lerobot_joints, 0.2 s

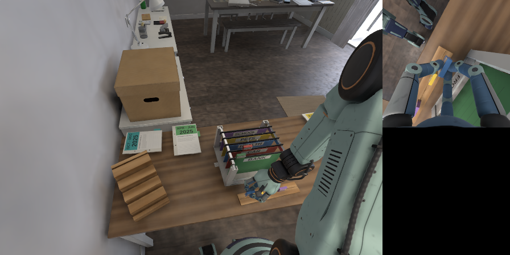R joints 33 32 140 55 24 -90, 237 -88 832, -2 34 -94, 100 5 0, 4, tips 0 -13 145, 6 7 142, -5 7 143. Torso joints 291. Base. Camera 48 197 1538, 63 -10 -77, -16 -99 0
{"j1.pos": 32.8, "j2.pos": 31.9, "j3.pos": 139.6, "j4.pos": 54.5, "j5.pos": 24.3, "j6.pos": -90.1, "grip.pos": 3, "thumb_x.pos": 0.0, "thumb_y.pos": -13.3, "thumb_z.pos": 145.3, "index_x.pos": 5.6, "index_y.pos": 6.6, "index_z.pos": 142.5, "middle_x.pos": -4.8, "middle_y.pos": 6.7, "middle_z.pos": 142.7, "t1.pos": 291.3, "forward.pos": 0.0, "left.pos": 0.0, "turn_left.pos": 0.0}

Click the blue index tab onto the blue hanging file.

{"j1.pos": 32.9, "j2.pos": 24.2, "j3.pos": 139.1, "j4.pos": 42.3, "j5.pos": 29.3, "j6.pos": -76.0, "grip.pos": 15, "thumb_x.pos": 0.0, "thumb_y.pos": 12.8, "thumb_z.pos": 128.0, "index_x.pos": -18.3, "index_y.pos": -10.8, "index_z.pos": 120.5, "middle_x.pos": 19.9, "middle_y.pos": -10.8, "middle_z.pos": 119.7, "t1.pos": 291.4, "forward.pos": -0.1, "left.pos": 0.0, "turn_left.pos": 0.0}
